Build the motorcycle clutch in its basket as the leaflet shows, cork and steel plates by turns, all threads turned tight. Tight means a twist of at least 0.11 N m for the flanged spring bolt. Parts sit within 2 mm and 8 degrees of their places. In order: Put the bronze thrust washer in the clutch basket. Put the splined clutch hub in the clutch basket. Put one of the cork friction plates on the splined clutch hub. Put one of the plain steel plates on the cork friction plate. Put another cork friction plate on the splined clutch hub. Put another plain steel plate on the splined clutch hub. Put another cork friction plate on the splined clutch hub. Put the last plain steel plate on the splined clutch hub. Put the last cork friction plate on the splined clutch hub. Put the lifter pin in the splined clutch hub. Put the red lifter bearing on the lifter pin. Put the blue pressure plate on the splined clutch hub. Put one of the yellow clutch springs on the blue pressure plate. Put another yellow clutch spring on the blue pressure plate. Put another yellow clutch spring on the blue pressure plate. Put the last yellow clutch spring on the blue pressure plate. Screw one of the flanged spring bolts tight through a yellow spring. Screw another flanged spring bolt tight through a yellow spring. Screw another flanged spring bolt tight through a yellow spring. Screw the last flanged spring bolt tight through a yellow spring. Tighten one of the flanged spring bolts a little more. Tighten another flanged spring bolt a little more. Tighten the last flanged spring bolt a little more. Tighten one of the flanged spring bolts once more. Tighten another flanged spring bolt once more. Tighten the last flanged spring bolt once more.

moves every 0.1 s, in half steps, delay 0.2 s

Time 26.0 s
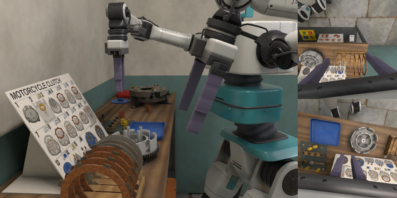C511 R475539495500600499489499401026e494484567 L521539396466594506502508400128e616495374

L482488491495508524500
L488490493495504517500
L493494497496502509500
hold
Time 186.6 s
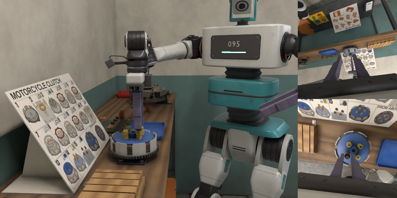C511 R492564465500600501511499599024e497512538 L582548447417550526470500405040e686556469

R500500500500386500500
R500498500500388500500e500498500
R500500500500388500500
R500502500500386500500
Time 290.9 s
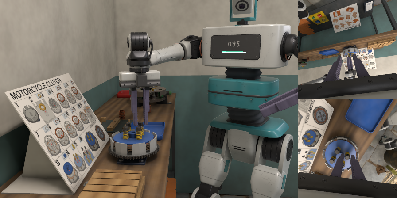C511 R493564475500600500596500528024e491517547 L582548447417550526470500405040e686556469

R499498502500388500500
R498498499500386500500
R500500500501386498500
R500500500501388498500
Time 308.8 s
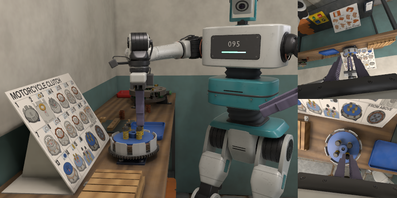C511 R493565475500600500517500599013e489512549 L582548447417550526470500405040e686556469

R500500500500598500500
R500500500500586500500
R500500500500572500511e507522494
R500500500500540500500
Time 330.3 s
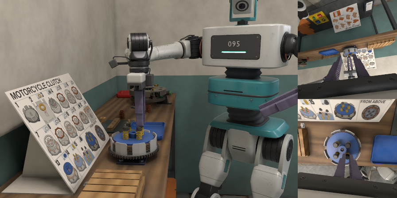C511 R493565475500600500524500597013e489512549 L582548447417550526470500405040e686556469

R499500502502502501511
hold
hold
R499500502500500500500
hold
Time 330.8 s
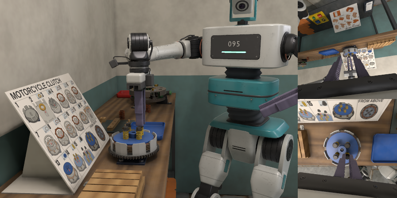C511 R493565475500600500525500597013e489512549 L582548447417550526470500405040e686556469

hold
R501490498
R501472498
R504448512500500500540e492464508
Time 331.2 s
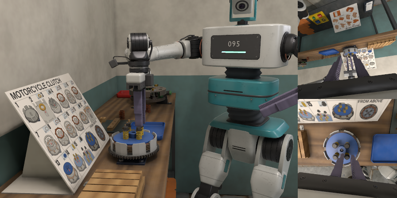C511 R493565476500600500525500597024e489512549 L582548447417550526470500405040e686556469

R508422534500500500540e482436529 Le500500500
R512410550500500500525e479422541
R514416555e483420547
R513436548e489436543
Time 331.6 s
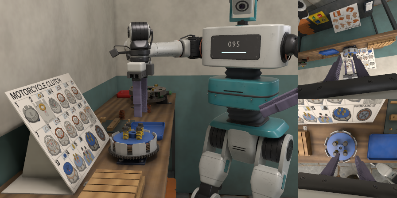C511 R494557478500600500525500597056e487504552 L582548447417550526470500405040e686556469

R508458534e495458528
R504478517e499476513
hold
R502500501
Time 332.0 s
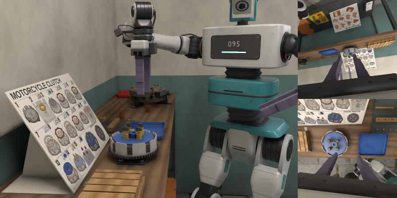C511 R497539489500600500525500597070e484490561 L582548447417550526470500405040e686556469

hold
hold
R498488499500498500500
R499478497500490500460e506480496
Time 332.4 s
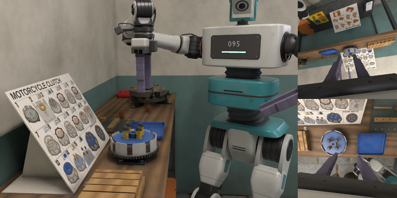C511 R497538490500600500525500597070e484489562 L582548447417550526470500405040e686556469

R498488488500470500460e508484490
R496510479500448500460
R492540466500432500500
R490564457500424500462
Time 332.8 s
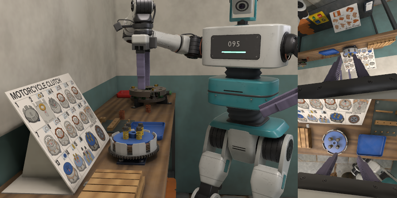C511 R497536489500600500514500599070e485486561 L582548447417550526470500405040e686556469

R488576456500424500500
R490580461500428500500
R492572471497438501500
R495558481497452501500
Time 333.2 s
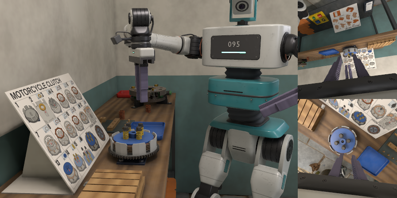C511 R495548480500600501460499592030e487493553 L582548447417550526470500405040e686556469

R497540490498472499500
R500528496500488500500
R498520499
R500516500500500500476
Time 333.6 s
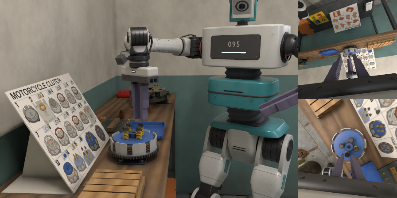C511 R494561476500600501431500572024e488499550 L582548447417550526470500405040e686556469

R500508500
hold
hold
hold
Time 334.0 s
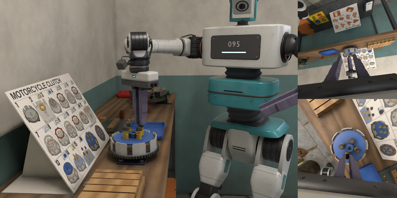C511 R493564475500600501429500570013e488501550 L582548447417550526470500405040e686556469

hold
R500506500500550500500
R500506500499590502500
R500506500500566500500
R500506500500526500500
hold
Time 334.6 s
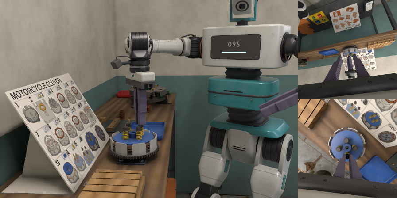C511 R493564475500600500455500589013e488501550 L582548447417550526470500405040e686556469

hold
R500506500501504498511
hold
hold
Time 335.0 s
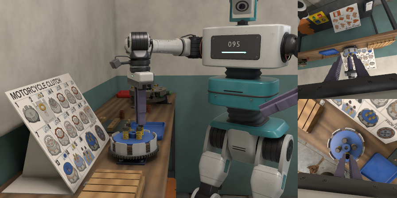C511 R493564475499600500464500593013e488501550 L582548447417550526470500405040e686556469

hold
hold
R500500500
R500494500
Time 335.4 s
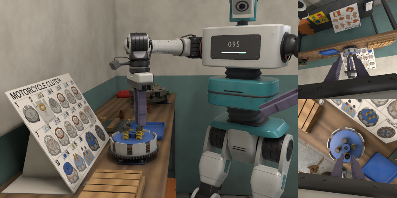C511 R493565475500600501465499594024e488501550 L582548447417550526470500405040e686556469

R500482500
R497472497500496500500
R481474483500478500500
R463484470500460500500
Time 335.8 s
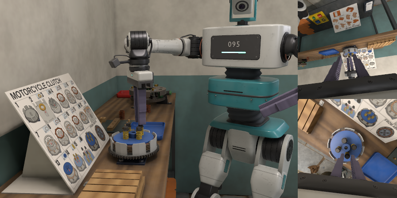C511 R493563475500600501466500594024e488500550 L582548447417550526470500405040e686556469

R451498462500450500500
R451510462499450502500
R468520474499466502500
R486522488499484502500
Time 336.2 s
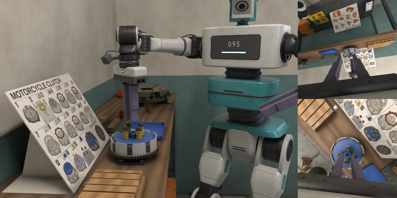C511 R485560469501600501438500579024e492499544 L582548447417550526470500405040e686556469

R494520498499494502500
R498516499500498500476
R500510500
hold
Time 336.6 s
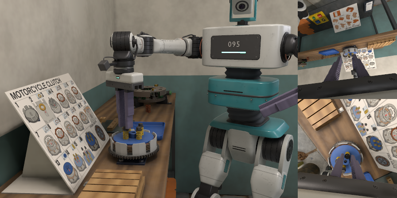C511 R482564466500600501429499571024e495501540 L582548447417550526470500405040e686556469

hold
hold
hold
hold
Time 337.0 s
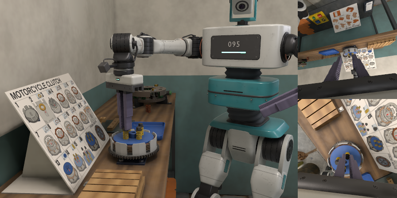C511 R482565466500600501429499571013e495501540 L582548447417550526470500405040e686556469

hold
R500500500500550500500
R500500500500590500500
R500500500499566502500
R500500500499524502500
R500500500500506500500
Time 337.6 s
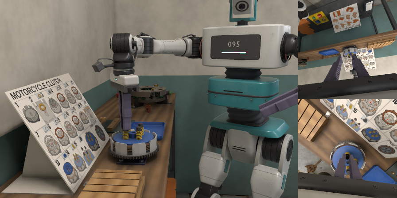C511 R482565466500600500461500592013e495501540 L582548447417550526470500405040e686556469

hold
hold
R500500500500502500511
hold
hold
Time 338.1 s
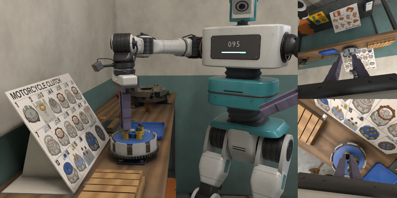C511 R482565466500600500466500594013e495501540 L582548447417550526470500405040e686556469

hold
R500498500
R500488500
R503476499
R520472498500504500500
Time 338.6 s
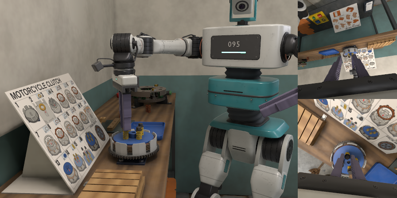C511 R482565466500600500466500594024e495501540 L582548447417550526470500405040e686556469

R539478494500510500500
R545492495500512500500
R543506496500510500500
R527516498
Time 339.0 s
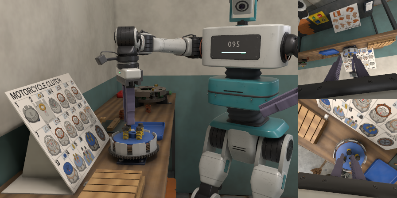C511 R486560466500600500470500595024e495499540 L582548447417550526470500405040e686556469

R509522499
R500520500
R500516500
R500508500
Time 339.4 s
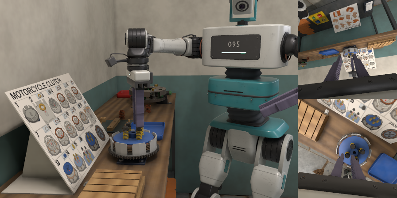C511 R492563465499600500474500597024e495500540 L582548447417550526470500405040e686556469

hold
R498500499500500500476
hold
hold
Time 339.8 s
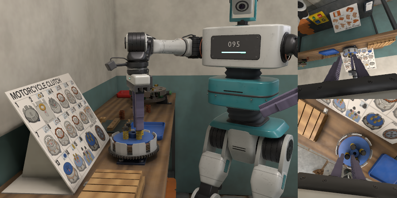C511 R492565465500600500474500597024e495501540 L582548447417550526470500405040e686556469

hold
hold
hold
hold
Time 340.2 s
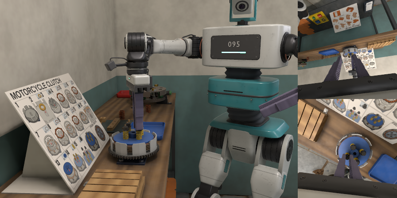C511 R492565465500600500474500597013e495501540 L582548447417550526470500405040e686556469

hold
R500500500500550500500
R500500500500592500500
R500500500500564500500
R500500500500522500500
hold
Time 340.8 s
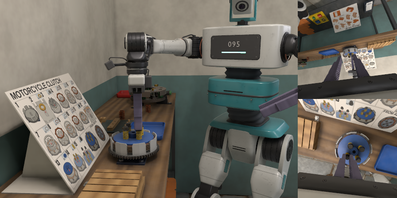C511 R492565465500600500509500600013e495501540 L582548447417550526470500405040e686556469

hold
R500500500500502500511
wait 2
R500500500500500500500
hold
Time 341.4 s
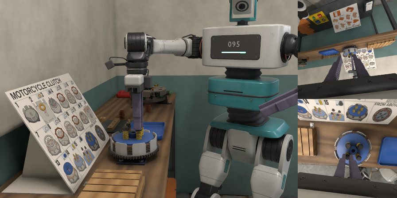C511 R492565465500600500518500598013e495501540 L582548447417550526470500405040e686556469

hold
R500498500
R500486500
R498474504
R485474520500496500500
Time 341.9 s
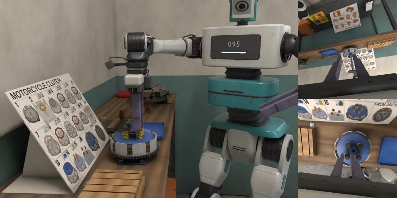C511 R492565465500600500518500598024e495501540 L582548447417550526470500405040e686556469

R471480538500494500500
R462494549501494498500
R462508549501492498500
R474518532
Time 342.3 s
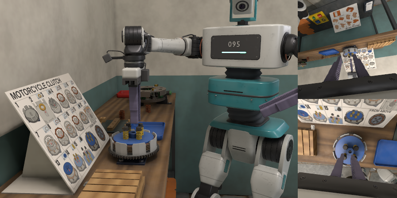C511 R489560469499600500516500599024e492499544 L582548447417550526470500405040e686556469

R488520514
R498520504
R500516500
R500510500
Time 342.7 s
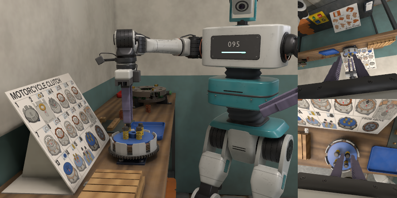C511 R483562477500600500512500599024e487500551 L582548447417550526470500405040e686556469

hold
R500500500
R500498500500500500476
hold
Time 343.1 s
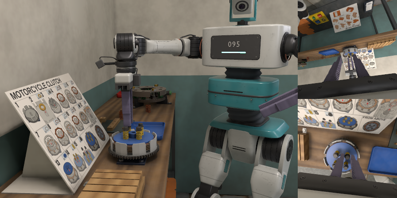C511 R483565477500600500513500599024e487501551 L582548447417550526470500405040e686556469

R500500500
hold
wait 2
R500500500500532500500
R500500500500564500500
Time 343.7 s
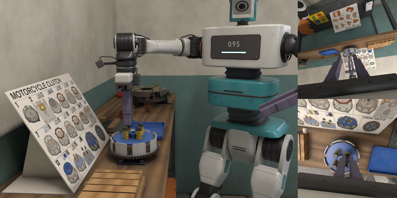C511 R483565477500600500513500599013e487501551 L582548447417550526470500405040e686556469

R500500500500574500500
R500500500500570500500
R500500500500544500500e500492500
hold
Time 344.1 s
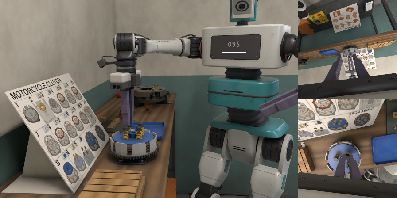C511 R483565477500600500549500587013e487501551 L582548447417550526470500405040e686556469

R500500500502504501500
hold
hold
R499500502500502500511
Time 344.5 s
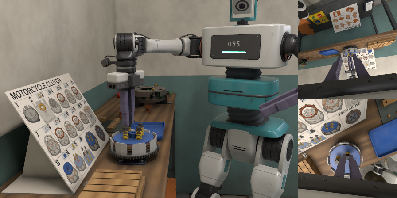C511 R483565477500600500564500577013e487500551 L582548447417550526470500405040e686556469

hold
hold
R500500500
R501498498
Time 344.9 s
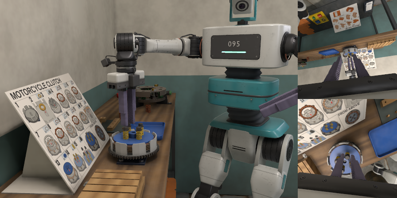C511 R483565477500600501565499576024e487500551 L582548447417550526470500405040e686556469

R501484498
R503466503500498500540
R514446514500486500540
R528434527500472500525
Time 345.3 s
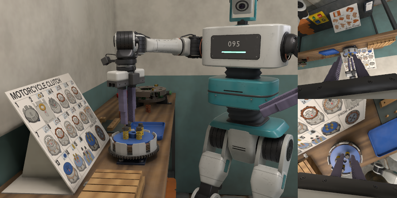C511 R483562477500600501565499576034e488500551 L582548447417550526470500405040e686556469

R541430536500450500500
R547434543500432500500
R544442540501432498500
R536454534501444498500
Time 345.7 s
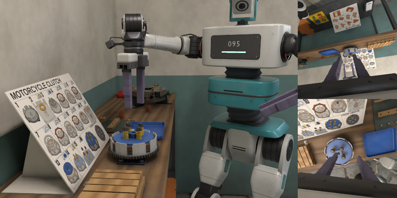C511 R490548483499600500540500592070e486494556 L582548447417550526470500405040e686556469

R525470523501462498500
R514482512503478499500
R507492505501490498500
R502498501500496500500
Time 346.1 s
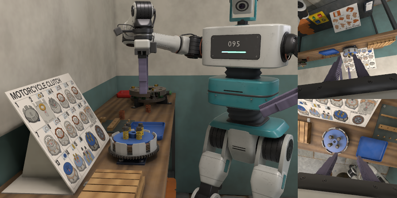C511 R497539490500600500504500600070e484490561 L582548447417550526470500405040e686556469

hold
hold
hold
hold
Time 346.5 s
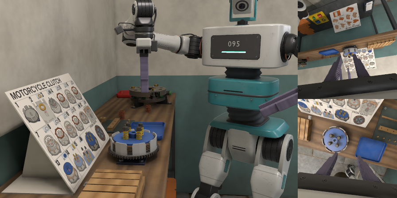C511 R497538490500600500500500600070e484489562 L582548447417550526470500405040e686556469

hold
hold
hold
hold
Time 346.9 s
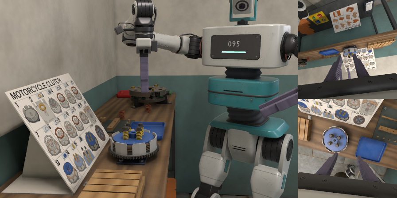C511 R497538490500600500500500600070e484489561 L582548447417550526470500405040e686556469

hold
hold
hold
hold
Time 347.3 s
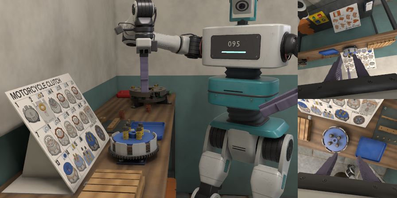C511 R497538490500600500500500600070e484489561 L582548447417550526470500405040e686556469

done
